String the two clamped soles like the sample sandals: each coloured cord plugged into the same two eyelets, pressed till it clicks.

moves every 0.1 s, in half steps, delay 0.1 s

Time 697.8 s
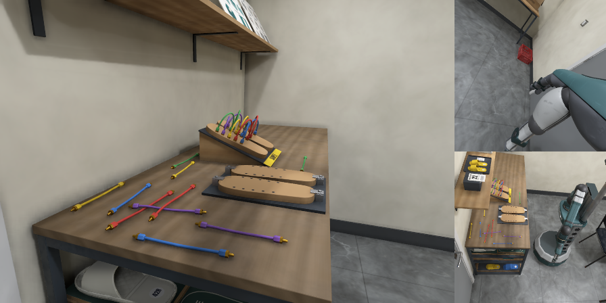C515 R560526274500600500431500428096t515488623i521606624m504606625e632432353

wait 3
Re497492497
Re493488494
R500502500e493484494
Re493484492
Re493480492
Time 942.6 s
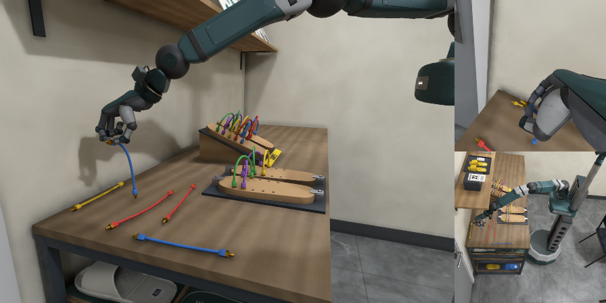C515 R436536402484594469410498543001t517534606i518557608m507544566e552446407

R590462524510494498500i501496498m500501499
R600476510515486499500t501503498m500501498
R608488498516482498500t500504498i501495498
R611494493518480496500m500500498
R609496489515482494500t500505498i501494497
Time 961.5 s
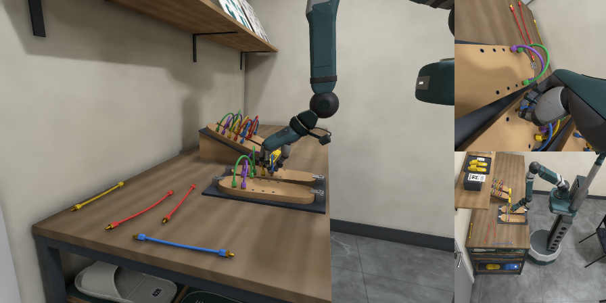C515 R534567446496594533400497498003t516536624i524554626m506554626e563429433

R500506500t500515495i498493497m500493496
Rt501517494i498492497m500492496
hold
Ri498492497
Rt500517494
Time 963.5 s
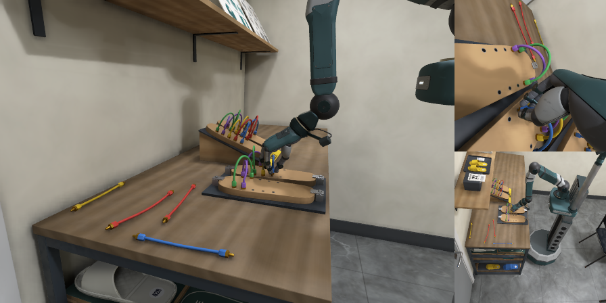C515 R534567446496594533400497498002t517536624i524553625m507553625e563429433

R501512502496508508500t501525490i497488495m499489494
R502518499496506506500
R500522500499502503500t501526489
R499520503
R498520505
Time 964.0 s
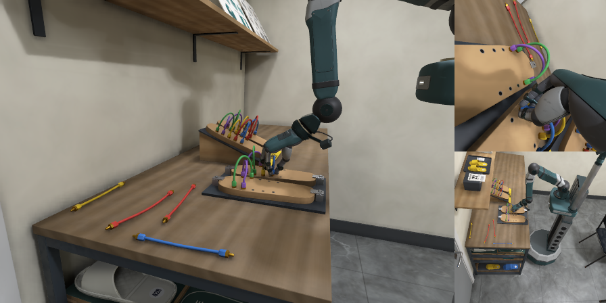C515 R534568445493595532400492501001t517536625i524552625m507552624e562432434

R500522504
R503524503499502498500
hold
R501522502499500498500
R499516503
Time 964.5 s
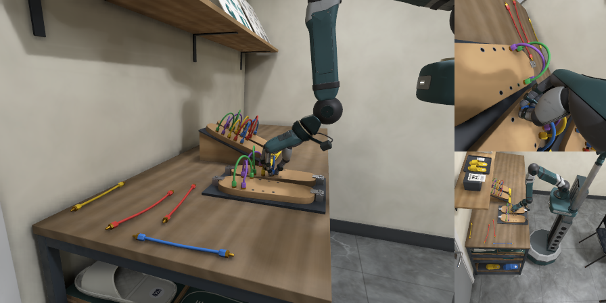C515 R534569446492594532400491502001t517536624i524552625m507552624e562433434

R499508503
R499508503
hold
hold
R499506503t502529487i496487494m498488494
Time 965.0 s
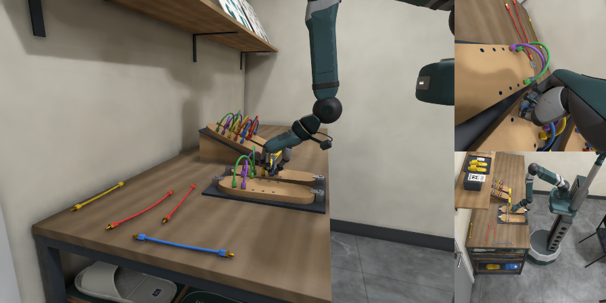C515 R534569446493595532400492502001t517536624i524552625m507552624e562432434

Rt502530486i496486494m498487494
R498512501
R499518498
R497520499
R496522501
R497524503
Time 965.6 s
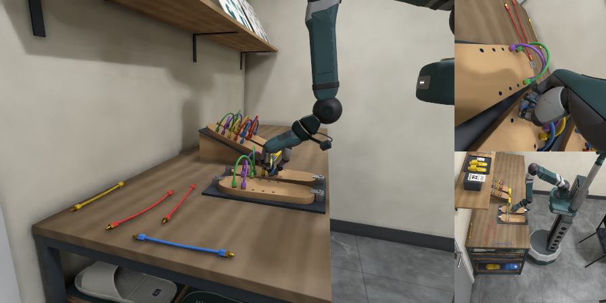C515 R534569446492594532400491501001t517536625i524552625m508552624e562432434

R500524506
R504524505499502498500
R506524504
R507526502499500496500
R508528497
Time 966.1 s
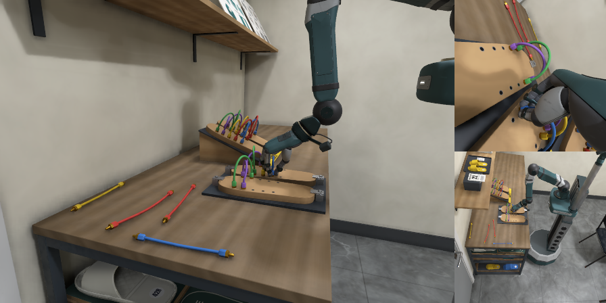C515 R534569446492594532400490502001t517536624i524552625m508552625e562433435

R506528498
R502526499
R500516500
R501504502
R501502502
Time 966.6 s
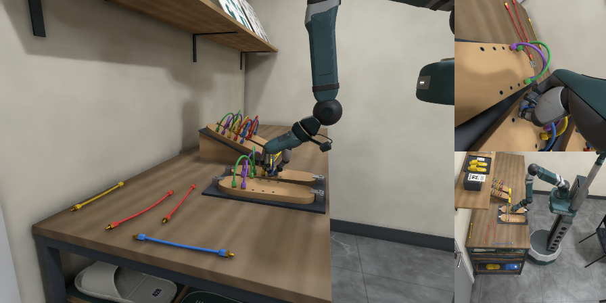C515 R534569446492594532400491502001t517536624i524552625m508552625e562433434

hold
hold
Rt501528488i496488494m497489493
Rt500514495i499498498m498498497
Rt499498499i500509500m500509499
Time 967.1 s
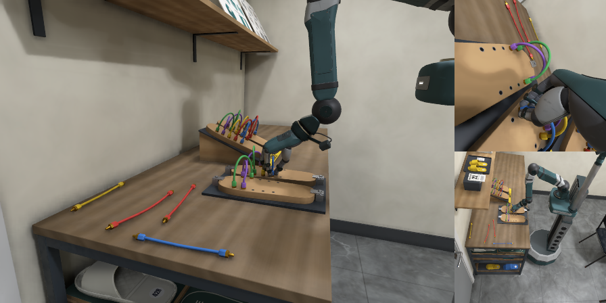C515 R534569446493595531400492502001t516536624i523553625m506552625e562432434

Rt499492500i501513501m500513501
Rt499490500i500513500m500514501
Rm500514502
Rt500497500i500502499m500515502
Ri500499500m500515503
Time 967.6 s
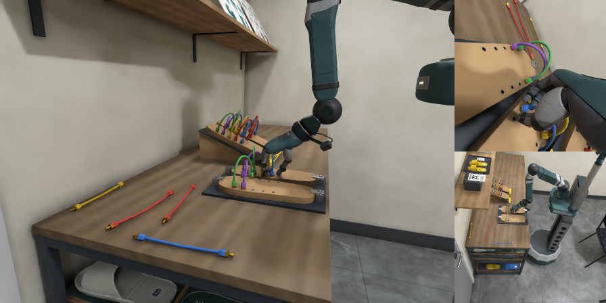C515 R535570446493595531400492502021t515527624i524567625m506559623e562433434

R494490500m500515503
R495468498500498500500m500514504
R496440501501500502500m500513503
R502422512501504502500m500508502
R509422535498512501500m500502501
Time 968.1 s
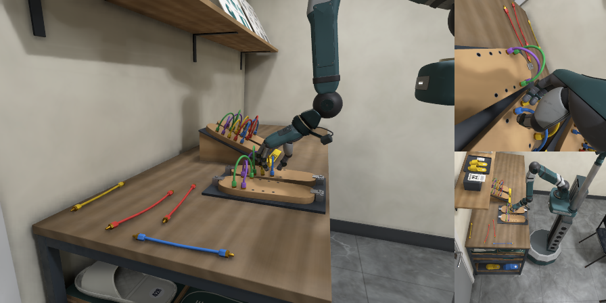C515 R534561446493595532400492502027t515527624i524566625m506575626e567422433

R513434563497522503500m500493499
R514460584496528506500m500491499
R517496592496528506500m500492499
R515528586498526505500
R513552570499520503500
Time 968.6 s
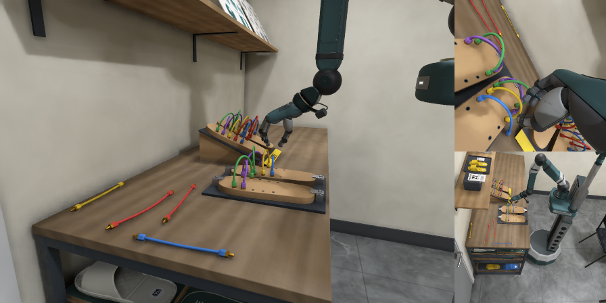C515 R538551464495595530403488523024t515527624i524566625m506567626e576417442

R510564550499514503500
R509570535499510503500
R505554524501506502500
R502526512
R501506504
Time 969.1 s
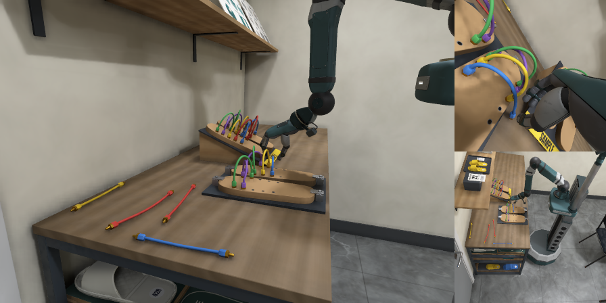C515 R539566474497596529407487533023t515527624i524566625m506566626e572430451

hold
hold
R503520501498504507500
R503538501498508511500
R500540504498506507500
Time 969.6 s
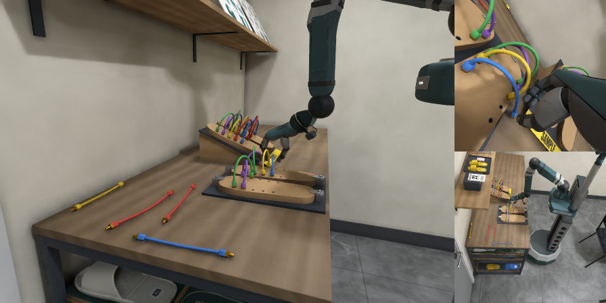C515 R540569474495596529408484535023t515527624i524566625m506566626e571435453

R498532505499504503500
R499518503
R501506502
hold
hold
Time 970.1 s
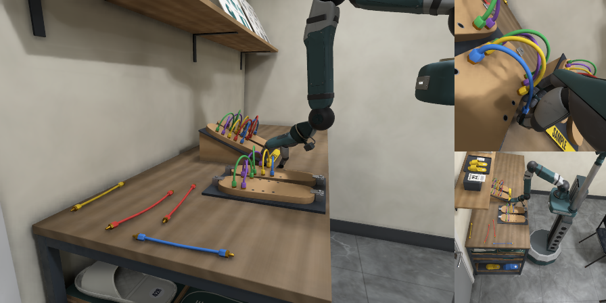C515 R540575475493596528409482537023t515527624i524566625m506566626e570440454

Rt500503500i500496500m500495499
Rm500495499
Rt500503500i500496500m500495500
Rt500503500i500496500m500496500
Rt500503500i500496500m500496500
Rt499503500i500495500m500495500
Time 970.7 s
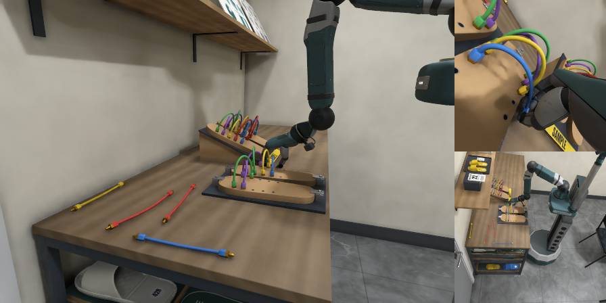C515 R540575475493596528409482537015t516531624i524561625m506561625e570440454

Rt499503500i500495500m500496500
Rt500504500i500495500m500496500
Rt500502500i500495500m500495500
Ri499499499m500499499
Rt501508497i499497498m500497498
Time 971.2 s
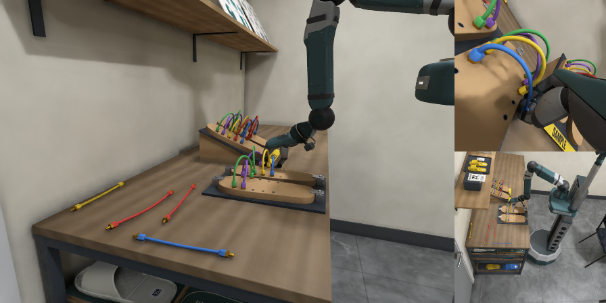C515 R540574475493596528409482537006t515533625i525555626m506555626e570440454

Rt502515495i498495497m499495497
Rt502516495i498493498m499494497
Rm499493497
Rt501512496i498492497
Rt501513496
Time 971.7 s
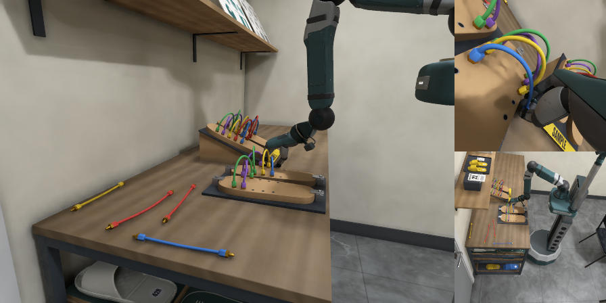C515 R540575475493596528409482537003t516537623i524555626m506555625e570440454

hold
R500496500
R499484498495506504500
R497470499490512508500
R497468499485518512500
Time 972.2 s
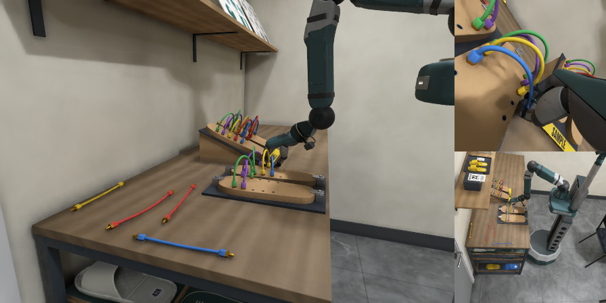C515 R540573475492596527410482539002t516537624i523555625m505555625e570439454

R499476498482522515500
R497480497480524516500
R497480497478524517500
R500480496479524518500
R504484494479524518500
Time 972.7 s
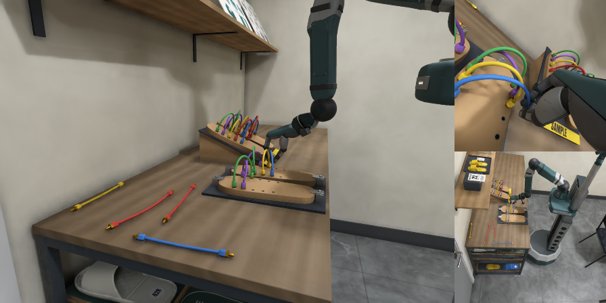C515 R538566474483598513422479559002t516537624i523555625m505555625e572433453

R512490491478524517500
R520496490478524517500
R526498488481526518500
R527500486481526518500
R527500486481524518500
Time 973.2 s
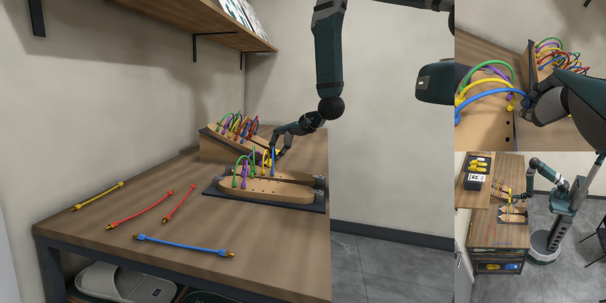C515 R542564471469595500441480579002t516537624i523555625m505555625e573432454

R526502484480524516500
R521506477485516512500
R514510474490508508500
R507516478
R502518489
